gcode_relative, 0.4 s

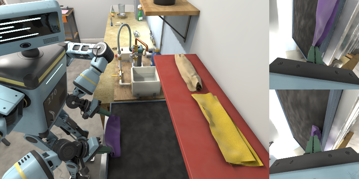R 436 -261 46, 64 38 -66, -57 -34 -75, 2. L 389 -44 40, 81 13 -58, -57 -8 -82, 2. Base. Camera 590 -599 746, -6 74 -67, 100 9 0

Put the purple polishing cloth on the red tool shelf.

T1 G91 G1 X0.2 Y0.0 Z4.0 A0.0 B0.0 C-0.3 S0.0
T2 G91 G1 X1.0 Y0.5 Z4.6 A0.0 B0.0 C0.0 S0.4
